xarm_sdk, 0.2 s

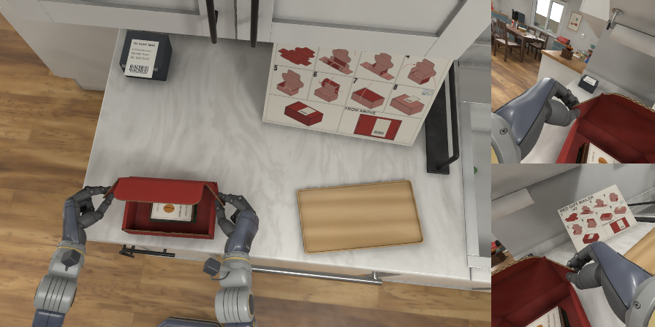R 577 -123 1058, 65 60 -46, 73 -66 18, 0, tips 15 40 124, 25 52 126, 5 52 125, -10 40 59, -21 40 53. L 563 142 1059, 70 -54 -46, -67 -72 -17, 0, tips 16 -40 124, 23 -53 126, 6 -52 125, -10 -41 58, -21 -40 53. Base. Camera 381 -195 1990, 30 3 -95, 11 -99 1
right.set_servo_cartesian([576.7, -123.2, 1057.9, 158.9, -60.7, 66.7])
right.set_gripper_position(0)
right.move_thumb(15.2, 39.5, 124.2)
right.move_index(25.2, 52.3, 125.8)
right.move_middle(4.9, 52.0, 124.7)
right.move_ring(-9.6, 39.9, 59.1)
right.move_little(-21.3, 40.0, 53.4)
left.set_servo_cartesian([562.7, 141.9, 1059.0, -159.3, -60.5, -61.1])
left.set_gripper_position(0)
left.move_thumb(15.5, -39.7, 123.7)
left.move_index(23.1, -52.6, 125.7)
left.move_middle(5.9, -52.3, 125.0)
left.move_ring(-9.8, -41.3, 57.9)
left.move_little(-21.3, -39.9, 52.8)
base.move(0.0, 0.0, 0.0)

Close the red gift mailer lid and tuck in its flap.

right.set_servo_cartesian([571.7, -100.4, 1058.0, 172.9, -61.7, 49.0])
right.move_thumb(18.0, 60.1, 116.4)
right.move_index(21.1, 39.7, 120.6)
right.move_middle(5.5, 42.7, 119.5)
right.move_ring(-9.6, 40.9, 56.8)
right.move_little(-21.2, 40.8, 52.0)
left.set_servo_cartesian([559.7, 119.6, 1059.1, -173.1, -61.7, -43.5])
left.move_thumb(17.9, -58.6, 115.8)
left.move_index(20.9, -42.1, 121.5)
left.move_middle(5.3, -42.8, 119.6)
left.move_ring(-9.9, -41.7, 56.3)
left.move_little(-21.1, -40.5, 51.9)
base.move(0.0, -0.1, 0.0)
